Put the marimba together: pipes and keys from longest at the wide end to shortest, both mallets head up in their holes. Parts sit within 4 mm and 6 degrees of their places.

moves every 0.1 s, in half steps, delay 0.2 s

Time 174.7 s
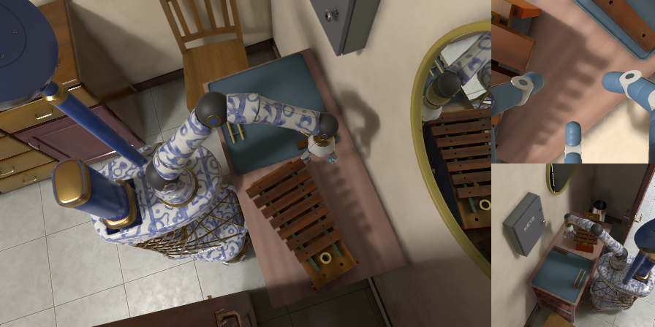C570 R534801363501600501588498547063t500460647i534520646m466519647e457712365

R503514536500464498500e503510514
R504522546500470500500
R507542565500484500500
R506562573500494500500
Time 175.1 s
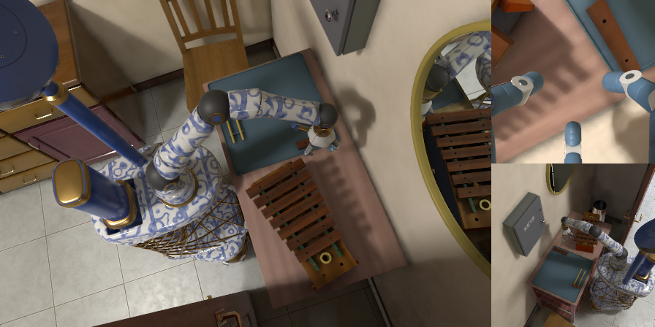C570 R535805373502600500570499572063t500460647i534520646m466519647e459716369

R505580569
R504588552
R503590534
R501580518
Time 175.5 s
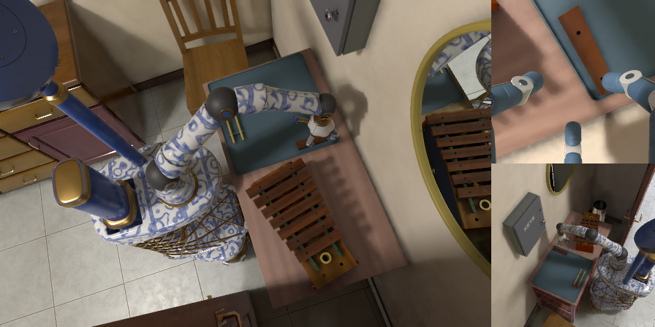C570 R536817386501600500566500575063t500460647i534520646m466519647e462723375

R502558506
R500532502
R500512500
hold
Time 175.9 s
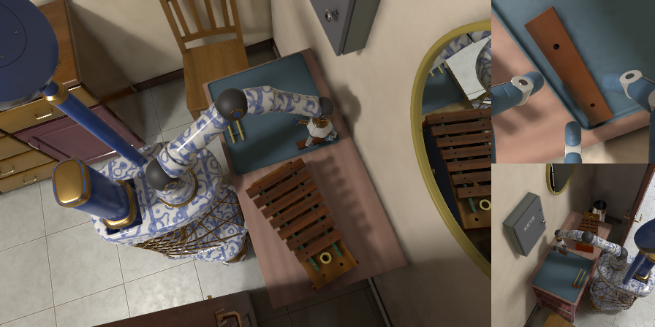C570 R537833391501600500566500575063t500460647i534520646m466519647e466732378

hold
hold
hold
R500514498
R502528496
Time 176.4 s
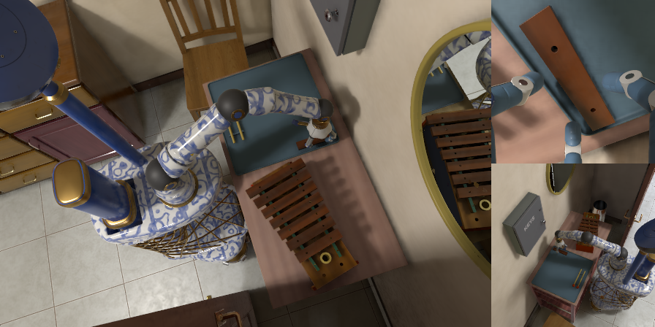C570 R537835391501600500566499575063t500460647i534520646m466519647e467733378

R502528498
R500520500
R498510506
R495502510e493502511
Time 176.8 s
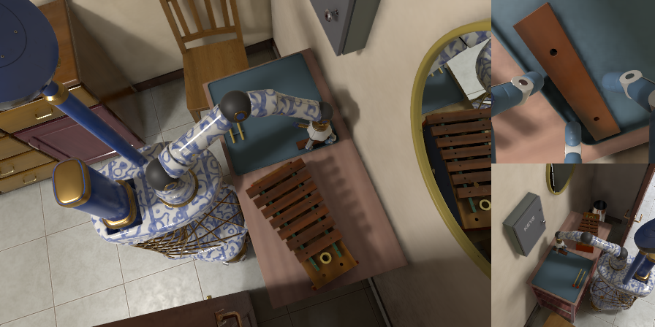C570 R538840391501600500566499575063t500460647i534520646m466519647e468735378

R495500514
R495500512m499501500
R500500502
R503502492
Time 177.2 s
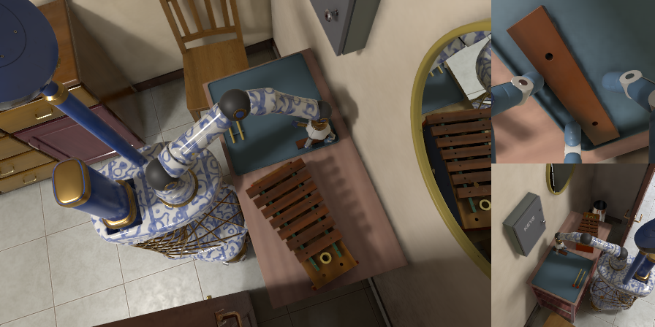C570 R537841393501600500566499575063t500460647i534520646m466519647e468737380

R503504492
R500506498t500503500i498499500m503499500
R500506500t500505500i496498500m504497500
R500506500t500507500i494496500m507496500
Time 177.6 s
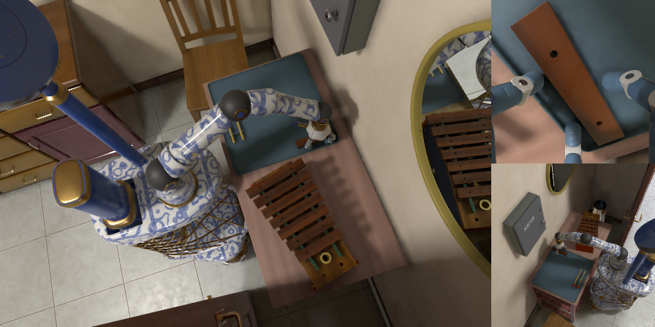C570 R537842392501600500566499575064t500460647i534520646m465520647e468737380

Rt500511500i490494500m510494500
R498502502t500511500i490494500m510494500
Rt500503499i496498499m504498499
Rt500504498i493495497m506497497
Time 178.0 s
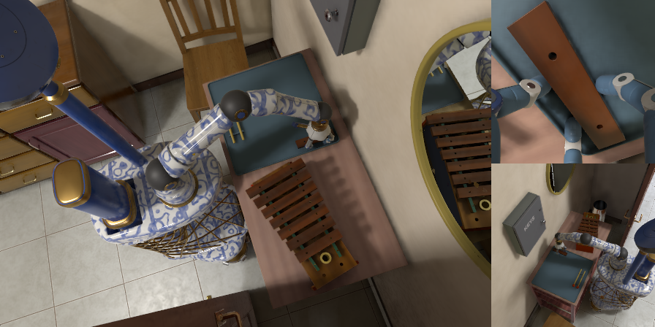C570 R537843392501600500566499575047t500469647i528516647m473515647e468738380

Rt500505497i491494496m508498496
Rt500508498i489493496m510497497
R500496500m508499498
R500482500
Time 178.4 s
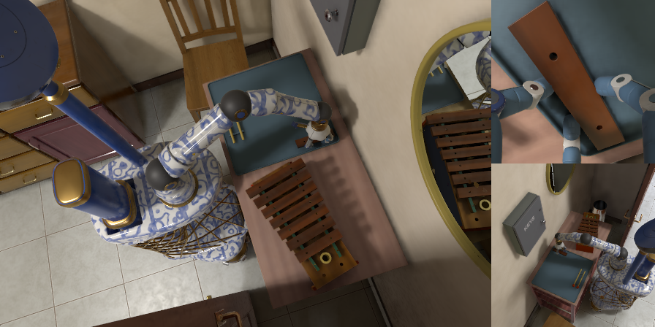C570 R537843393501600500566499575042t500472646i527516646m476512645e468737380

R500462500i490492496m507501498
R500434500
R502412500
R500398498m507502499
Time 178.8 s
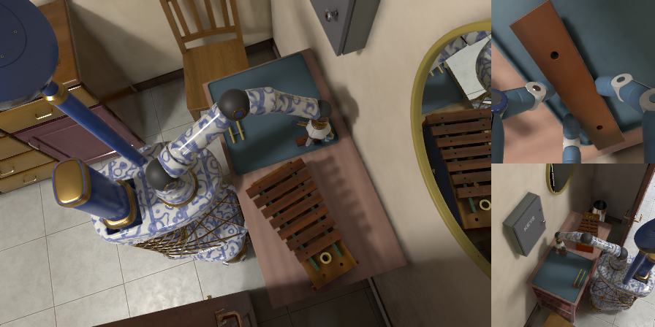C570 R537837393501600500566499575040t500474646i528516647m477511645e467735380

R501394492
R502398474500500500500
R502408454t500505498i488494496m506497497e480458476
R501424432500498500500
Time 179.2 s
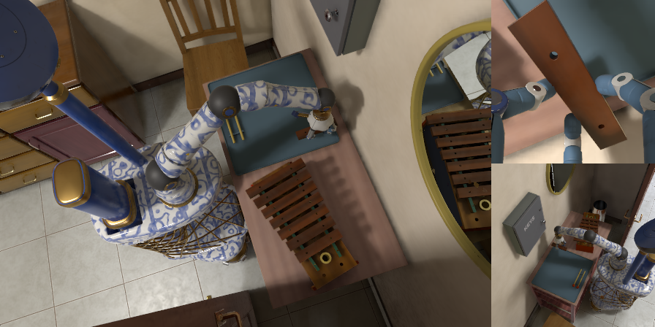C570 R537815391502600500566499575040t500474646i528516647m478513645e462725377

R501442416500496500500
R502460402500494502500
R502474396500492502500i488492496m506501499
R500488394500492502500
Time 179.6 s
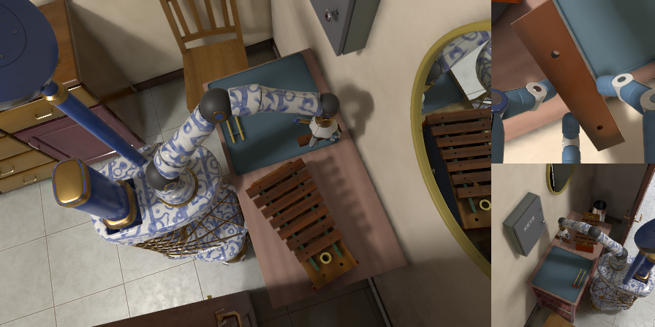C570 R537800375502600501565498576039t500475645i528516647m478510644e458716370

R500494394500494500500
R501496392498494500500
R501496392498494500500
R501496392500494502500
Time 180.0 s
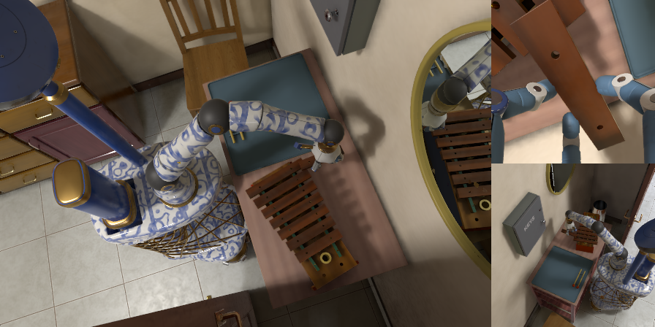C570 R537798352501600501561498579038t500475645i528516647m478510645e459712359

R501496392500494502500i489491496m507502499e513506459
R500498394500494500500e513508461
R500498394500494500500
R503496392500494500500
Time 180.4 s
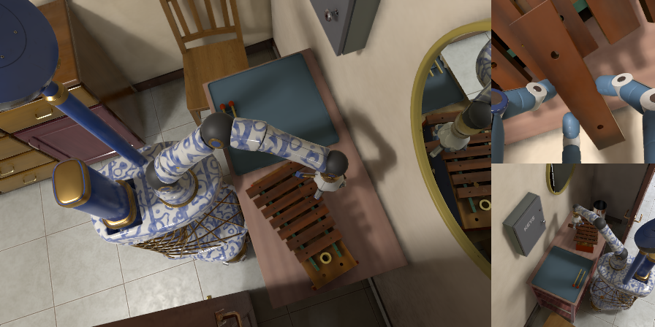C570 R537797329500600501557499582038t500475645i528516647m479510645e461711349

R501496392498494500500
R500496394498494500500
R500496394500496500500i487494496m505499498
R501498392500496500500
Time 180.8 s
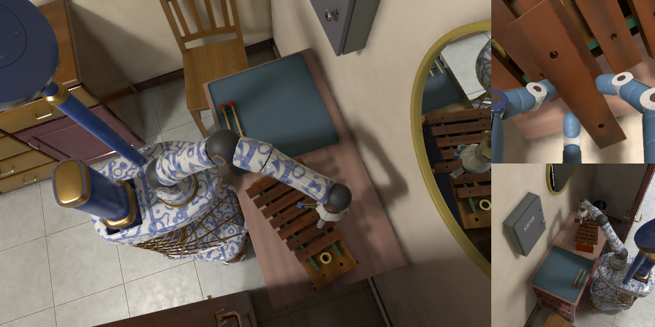C570 R537797306500600501553499585038t500475645i529515647m479510645e465714338

R500500394500494500500
R502504402500494500500
R501512412500494498500i489492496
R501520440
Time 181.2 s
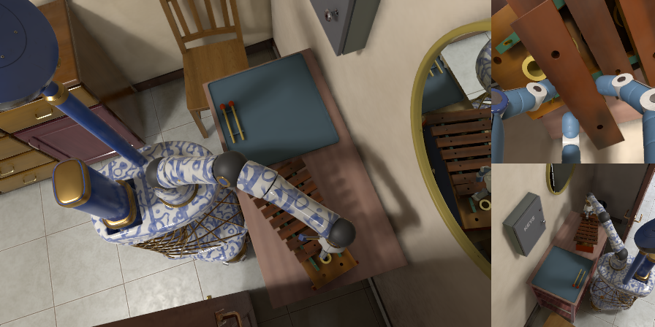C570 R537797280499600501549499587038t500475645i528516647m478509645e469722322

R498524470
R499516490498500500500
Rm506501498
R500498500
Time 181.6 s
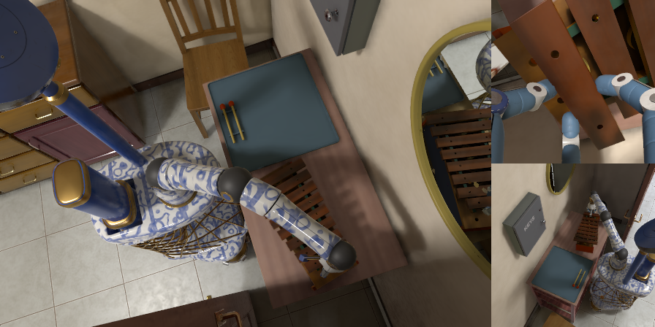C570 R537801272500600502548499588038t500475645i528516647m479509645e471726316

hold
hold
hold
R500506500502500502500
R500512498506500504500i489492496m506502499
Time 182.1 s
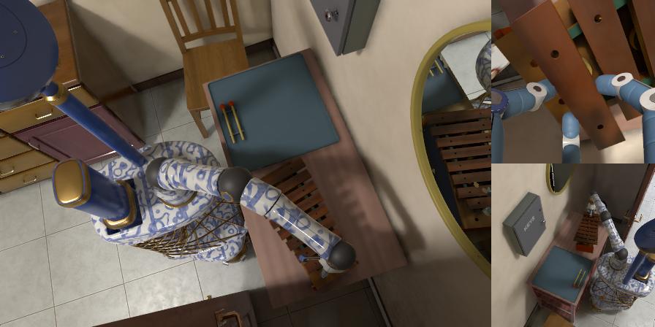C570 R537801271500600501548499588038t500475645i528516647m479509645e471727316

R500514498
R500514498
R500512500
R500512500
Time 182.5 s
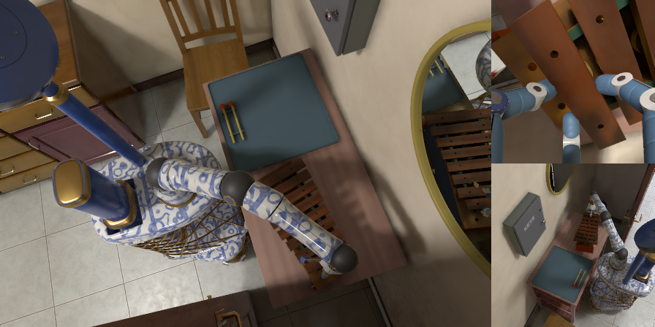C570 R537804271498600503548498588038t500475645i528516647m479510645e472730314

R500512500
R500512502
hold
hold
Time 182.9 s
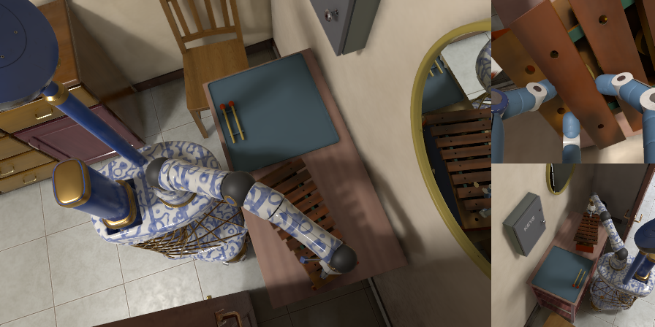C570 R537806271498600503548498588038t500475645i528515647m479510645e472730314

hold
Rt500502499i494496498m503501499
Rt500501500i499500500m501500500
Rt500499500i501500500m499501500
Rt500498500i502501500m498501500
Rt500498500m498502500
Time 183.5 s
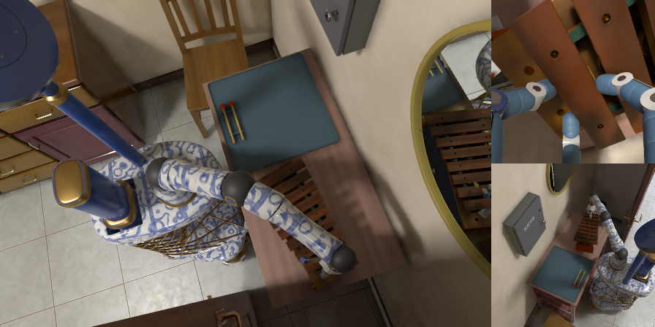C570 R537807271498600503548498588039t500474646i529516647m478509645e473730314

Rm499502500
R500498500t500494500i506503500m495505500
R500496496t500492500i506504500m493507501
R500486496i506505500m493507501e504502504
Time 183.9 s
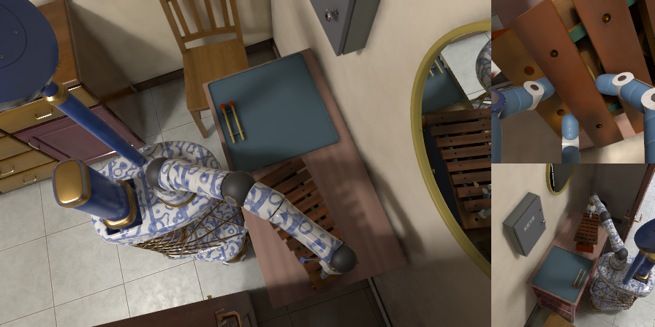C570 R537807271498600503548498588044t500471646i530516646m475511645e473730314

R500470500t500497501i505504500m496504501
R490454519t500506501i494497500m503499501
R472444544t500510501i490494501m508495501
R458450569498504498500t500505500i490494500
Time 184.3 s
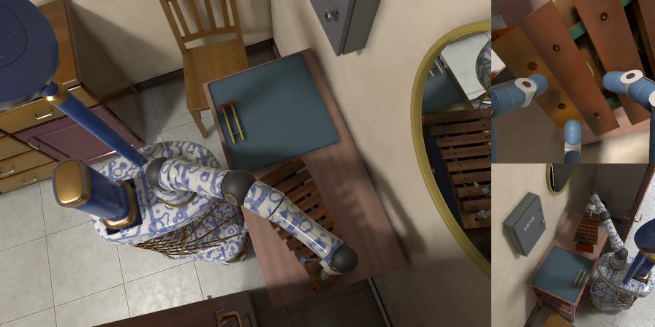C570 R537801272498600503548498588057t500465646i534520646m470517646e472728316

R449468584494514494500t500505500m505498500
R443488592495518492500i495497500m503499500
R438500595495516492500t500504499i496498499m504498498
R440506598495516492500t500501500i498499500m501499500
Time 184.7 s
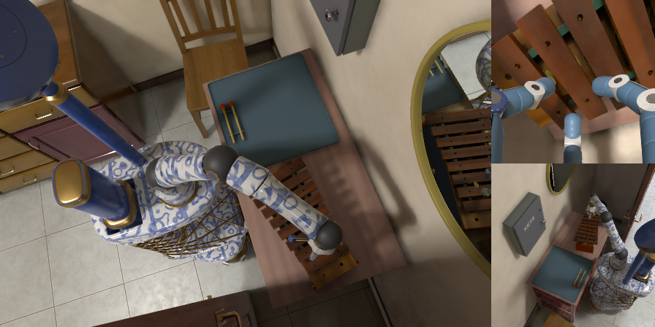C570 R528794286502600501553498585040t500473647i525514647m477513647e463713327

R440506598496514494500
R438506597496514494500
R438508597496514494500
R438508599496514494500i499500500
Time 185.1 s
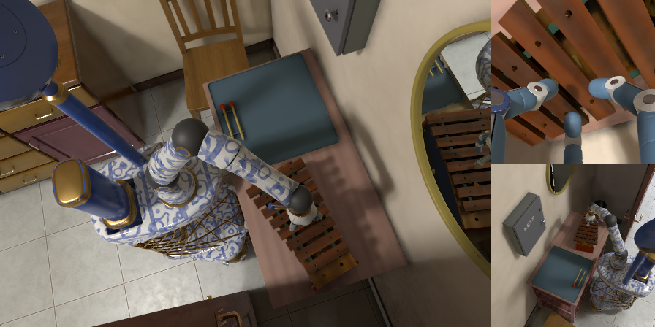C570 R515795307510599497562497578035t500475647i523513646m478512647e446699340

R440506598496514496500
R440506596496514496500
R440508596496514494500
R440508598497512492500
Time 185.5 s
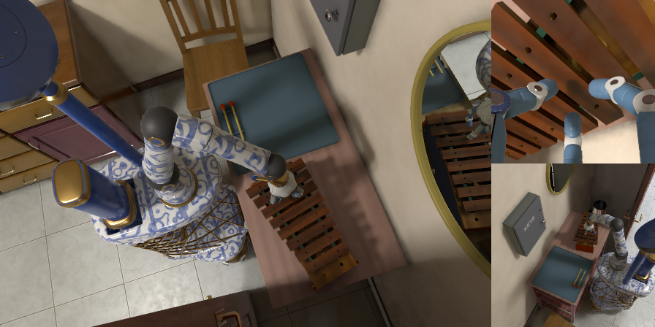C570 R503797329515599492570495572035t500475647i522513647m478513647e429691345

R440508598496514494500
R438508597496514494500
R440508598496514494500
R440508598496514494500
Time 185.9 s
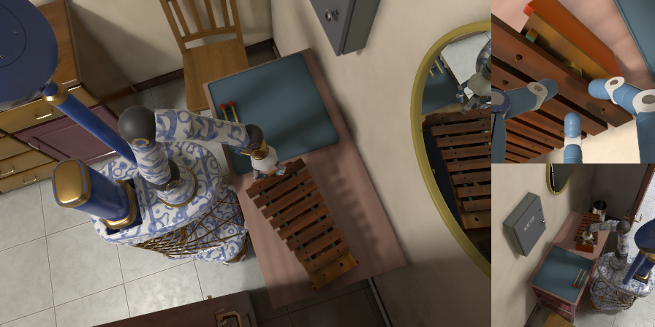C570 R490799350520597487576493565035t500475647i522513646m478513647e416688344

R440508598496516494500
R440508598497516492500
R440508596497514492500
R440510598496514494500
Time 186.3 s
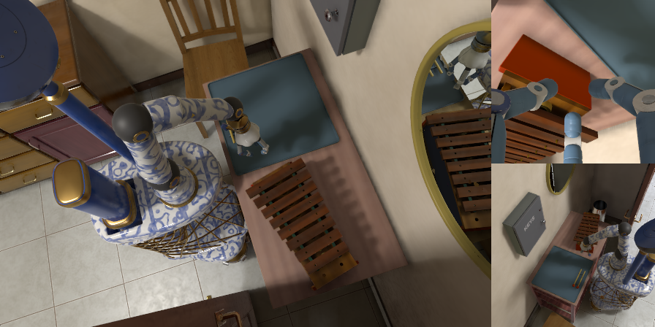C570 R477801371524595482582490557035t500475647i522513646m478513647e412688346

R440510598498514494500
R440510598498514494500
R440510598496516494500e494518572
R440512598495518492500
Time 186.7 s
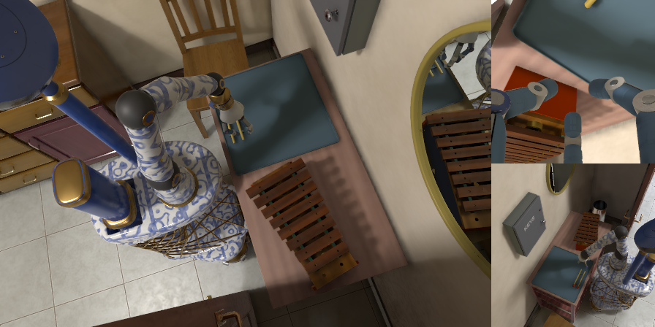C570 R464802392528593477586486549035t500475647i522513646m478513647e413689356

R440518598495520488500
R442526594495520488500
R447536590495518490500
R451550582496512494500
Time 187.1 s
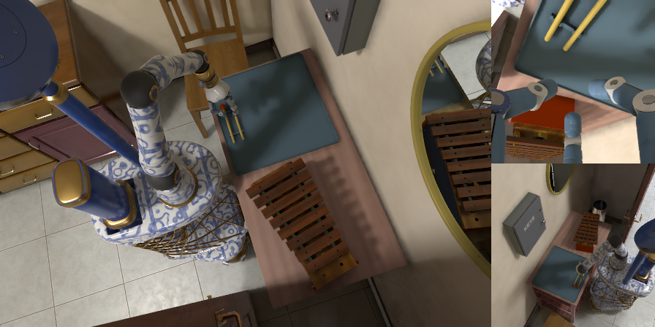C570 R452805413532589469591481537035t500475647i522513646m478513647e411695373

R456566573
R465580559
R475590540
R486582523
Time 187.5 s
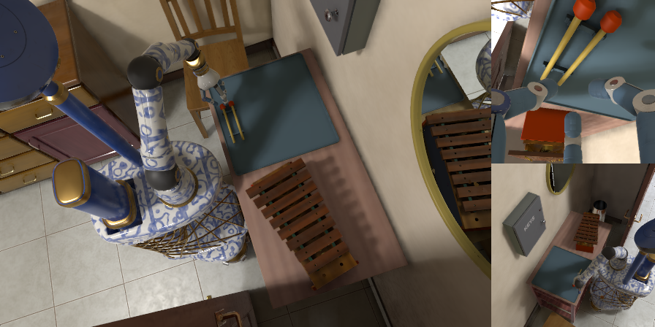C570 R441820431533587463592478531035t500475647i522513646m478513647e407710397

R495560510
R500534502
R502514498
R502502498502500500500
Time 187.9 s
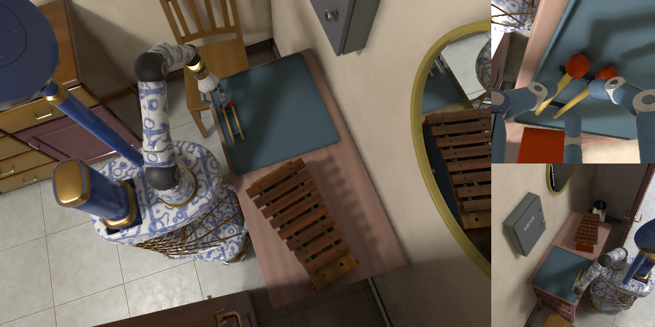C570 R438833435533587464592478531035t500475647i522513646m478512647e407718404

hold
hold
R502512504
R503526508
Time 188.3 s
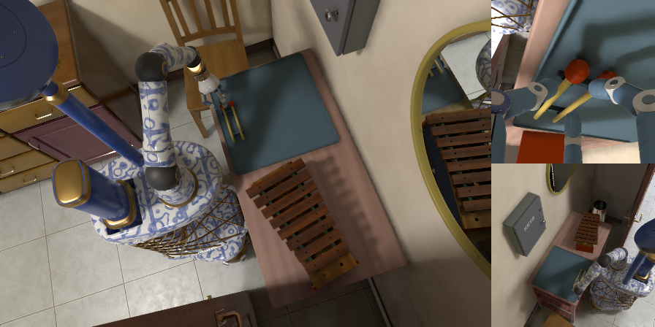C570 R439834435533587464592478531035t500475647i522513646m478512647e407719404

R502530506
R500526500t500503500i498498500m503499500
R500518498t500505500i496497500m505497500
R500510500t500505500
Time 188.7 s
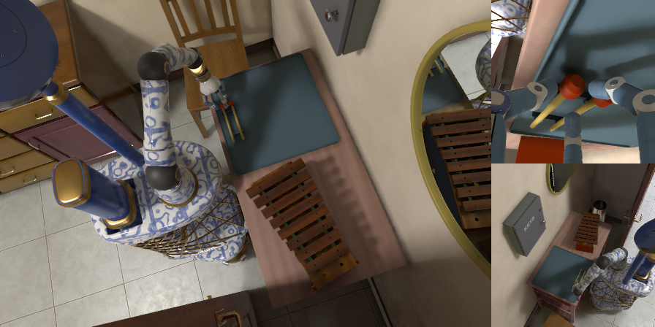C570 R439839436533587464592478531035t500475647i522513646m478512647e407722407

R500504500t500505500i496498500m504498500
Rt500504499i495497498m505497498
R500500500t500508496i490494495m510494495
Rt500506497i492495496m508495496
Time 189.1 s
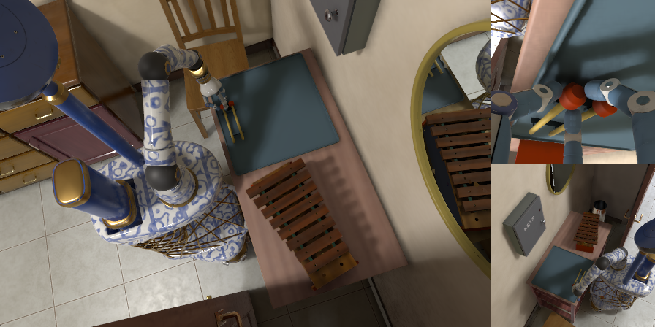C570 R439841436533588465592478531025t500480647i518511647m483510647e407724408

R500500500t500507497i491494496m509495496
Rt500508497i490493495m510495495
Rt500509496i489493494m511494494
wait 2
R500482500
R502460498
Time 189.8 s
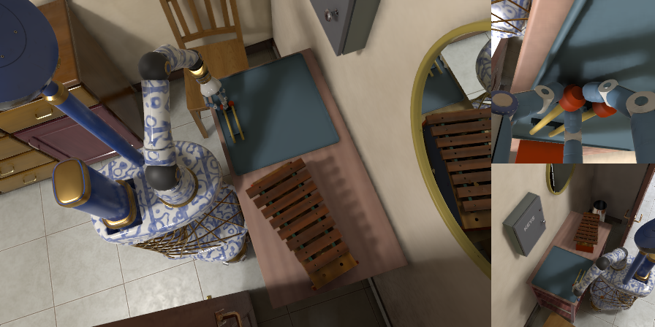C570 R439841436533588465592478531020t500482646i516510646m485508645e407724408

R511432493
R521416486
R540416473502504498500t500510495i489492494m511494494
R553428462502510496500t500511495i487491493m513493493
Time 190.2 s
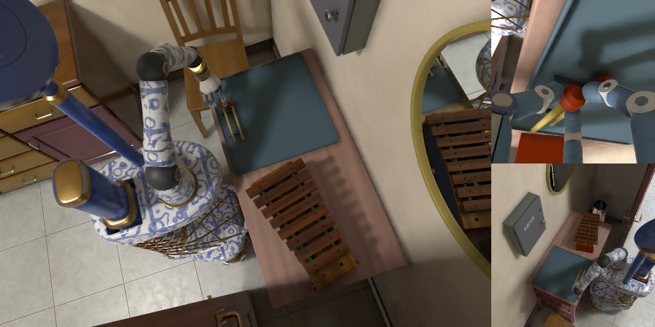C570 R440833435533588465592478531020t500482646i516510645m485508645e408718404

R559446461503520492500t500513494i485490492m515492492
R561458459505528486500i484489491m516491491
R570464453505530484500t500511495i487491493m513493493
R581464444505530486500t500509496i490493495m510494495
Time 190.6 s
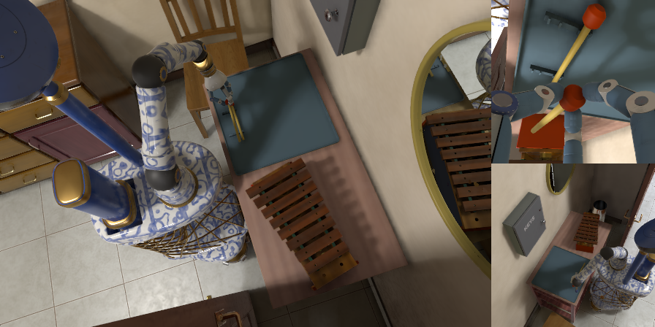C570 R452816427533587464594473521020t500482646i516509645m486508645e411707392

R587464441505528486500
R589462441505528486500
R587462441505528486500i489492494m511494494
R585464439507526487500m510494495
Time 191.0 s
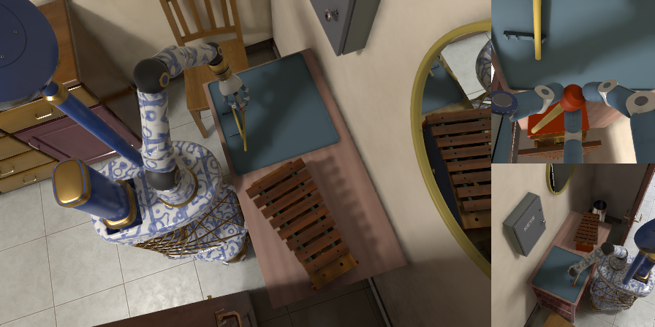C570 R467810416533586461593465501020t500482646i516509646m486508646e414704388

R581464434507526487500m511493494
R580464432505528486500m510494495
R580462432505528486500m511494494
R576462430505528486500i490492495m510494495
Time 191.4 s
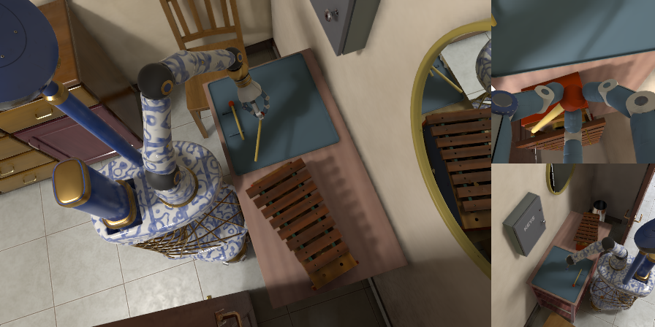C570 R485802403533585459588457480020t500482646i516509646m485508646e419701381

R572462425505528486500
R570462421507528487500
R569462419507528487500i489492493m510493494
R565462419505528486500
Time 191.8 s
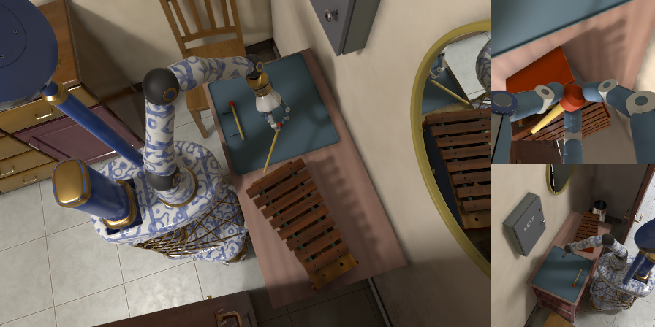C570 R501794387531584456577450460020t500482646i516509646m486508646e424699377

R558464420507526483500
R552464422510524479500t500510495i489492494m511494494
R544466423512522475500t500509496i490493495m510495495
R540468427514520471500t500511495i489492494m511494494
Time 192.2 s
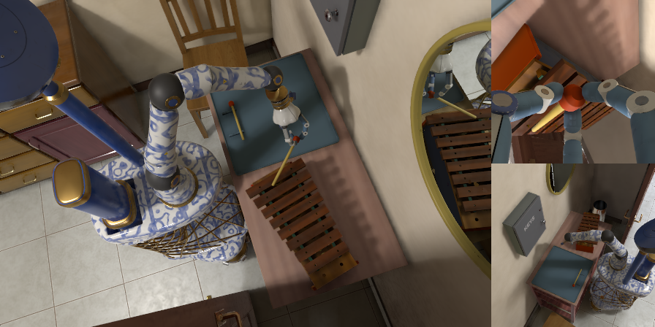C570 R515786370531583454561446442020t500481646i516509645m485508645e428698371

R538470427514520469500t500512494i487490493m513492493
R536468425514520471500t500514493i485489491m515491491
R534468424514520471500
R530470422514520471500
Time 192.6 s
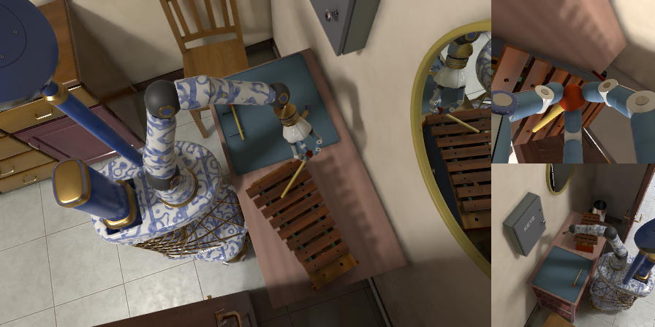C570 R525779353540581457539443428020t500482646i516509645m486508645e427695365

R528470422514520471500
R528470420514520471500
R527470418514520469500
R525468416513520469500
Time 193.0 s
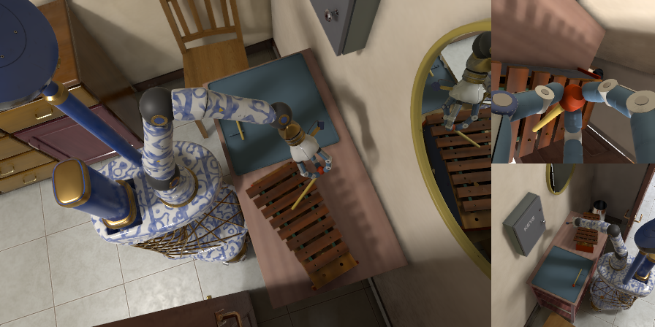C570 R532772336550576459516446417020t500482646i516509645m486508645e426693358

R521470415512520471500
R519470415514520471500
R519470413514520471500
R517470413514520471500
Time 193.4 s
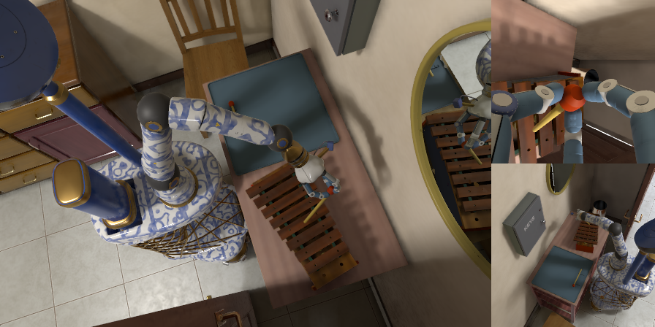C570 R537766318560569459491454412020t500482646i516509645m486508645e425692354

R517470411514520471500
R517470413514520471500
R516474419514520471500
R514480427514520471500
